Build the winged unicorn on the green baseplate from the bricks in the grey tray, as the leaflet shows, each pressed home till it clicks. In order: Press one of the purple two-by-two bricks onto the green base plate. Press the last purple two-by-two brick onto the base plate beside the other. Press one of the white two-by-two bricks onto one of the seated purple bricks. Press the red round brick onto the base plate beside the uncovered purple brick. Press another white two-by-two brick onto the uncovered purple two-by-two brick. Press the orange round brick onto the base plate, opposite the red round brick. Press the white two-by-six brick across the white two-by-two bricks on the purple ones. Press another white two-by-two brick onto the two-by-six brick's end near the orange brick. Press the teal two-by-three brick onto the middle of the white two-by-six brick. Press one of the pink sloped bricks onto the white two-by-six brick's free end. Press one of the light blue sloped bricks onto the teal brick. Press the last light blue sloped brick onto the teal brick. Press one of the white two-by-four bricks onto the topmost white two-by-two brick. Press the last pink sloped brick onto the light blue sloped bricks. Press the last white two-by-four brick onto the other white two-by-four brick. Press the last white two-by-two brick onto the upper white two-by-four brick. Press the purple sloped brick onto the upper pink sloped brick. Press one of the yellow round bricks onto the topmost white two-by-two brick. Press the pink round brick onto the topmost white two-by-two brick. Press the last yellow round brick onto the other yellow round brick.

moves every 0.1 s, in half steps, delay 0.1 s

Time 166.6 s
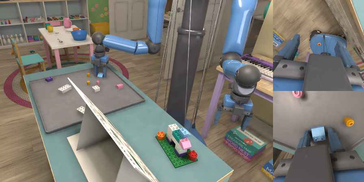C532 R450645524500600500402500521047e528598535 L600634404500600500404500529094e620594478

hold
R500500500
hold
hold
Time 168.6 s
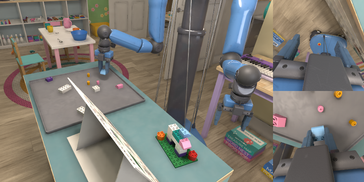C532 R458632509495600499405495531030e532598537 L600634404500600500404500529094e620594478

R554490411492516501500
R554490409490518502500
R554488411489518500500
R554486411491516499500
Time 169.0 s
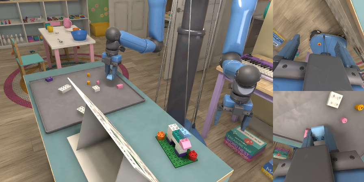C532 R470629489493600495410496543030e532597541 L600634404500600500404500529094e620594478

R554486409490516497500
R554488409490516497500
R556488408490516496500
R556488410490518496500
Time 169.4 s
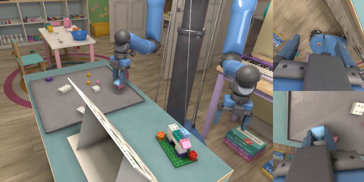C532 R484626467492599489417500556030e525598536 L600634404500600500404500529094e620594478

R556488410493518494500
R556488410495516493500
R554488411497516493500
R554488411497516493500
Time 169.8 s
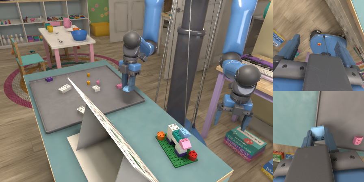C532 R495623450494599485424505565030e522598528 L600634404500600500404500529094e620594478

R554486409497516493500
R554486411500516494500
R555486413501516493500
R555486413504516494500
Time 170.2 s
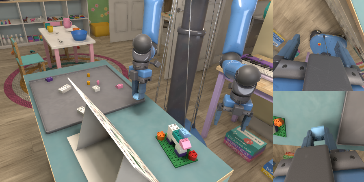C532 R509620428497599486434509575030e521593506 L600634404500600500404500529094e620594478

R556488415509516494500
R556488415511518495500
R554486415512518497500
R555486417514516497500
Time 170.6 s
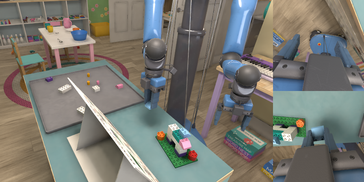C532 R521618408499600493445505584030e524584485 L600634404500600500404500529094e620594478

R554486415510516498500
R554486415504516500500
R551492419500516500500
R545500425499514498500
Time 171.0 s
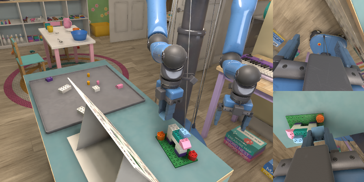C532 R534615390500600501456499590030e529567466 L600634403500600500404500529094e620594478

R533510443499512498500
R522516463498508501500
R508512484498504501500
R500504496
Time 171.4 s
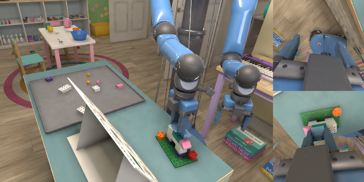C532 R541617379500600501463499593030e532556458 L600635403500600500404500529094e620594478

hold
hold
hold
hold
